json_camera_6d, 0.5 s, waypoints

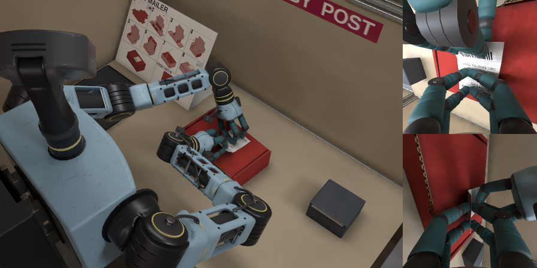R 57 34 1309, 62 -1 79, 44 -82 -36, 0, tips 18 -5 131, 19 7 131, -19 6 130, -19 -6 131. L 110 11 1348, 28 84 47, -59 -23 77, 0, tips 19 3 129, 19 -8 131, -19 -6 130, -19 5 129. Base. Camera 1919, 0 -65 -76
{"right": {"position": [0.057, 0.034, 1.309], "rotation": [-0.652, -0.568, 0.502, 0.440, -0.823, -0.359], "gripper": 0.000, "thumb": [0.018, -0.005, 0.131], "index": [0.019, 0.007, 0.131], "middle": [-0.019, 0.006, 0.130], "ring": [-0.019, -0.006, 0.131]}, "left": {"position": [0.110, 0.011, 1.348], "rotation": [-0.756, 0.493, -0.431, -0.592, -0.232, 0.772], "gripper": 0.000, "thumb": [0.019, 0.003, 0.129], "index": [0.019, -0.008, 0.131], "middle": [-0.019, -0.006, 0.130], "ring": [-0.019, 0.005, 0.129]}, "base": [0.000, 0.000, 0.000]}

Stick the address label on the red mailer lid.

{"right": {"position": [0.057, 0.034, 1.310], "rotation": [-0.653, -0.568, 0.500, 0.440, -0.823, -0.360], "gripper": 0.001, "thumb": [0.018, 0.002, 0.128], "index": [0.019, -0.004, 0.125], "middle": [-0.019, -0.001, 0.127], "ring": [-0.019, 0.000, 0.128]}, "left": {"position": [0.111, 0.014, 1.351], "rotation": [-0.756, 0.494, -0.430, -0.592, -0.234, 0.771], "gripper": 0.000, "thumb": [0.019, 0.000, 0.128], "index": [0.019, 0.003, 0.127], "middle": [-0.019, 0.002, 0.127], "ring": [-0.019, -0.003, 0.126]}, "base": [0.000, 0.000, 0.000]}
